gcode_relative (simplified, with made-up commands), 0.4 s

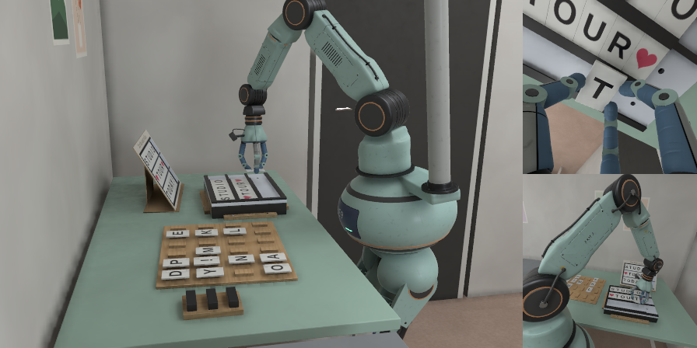R 271 -357 102, 0 12 -99, -4 -99 -12, 38, tips 0 -41 146, 17 11 146, -16 11 147. Base. Camera 612 1329 541, -20 -94 -26, -98 21 0

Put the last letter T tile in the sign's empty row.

G91 G1 X-20.8 Y-86.9 Z-10.0 A1.1 B-0.1 C0.0 S23.3
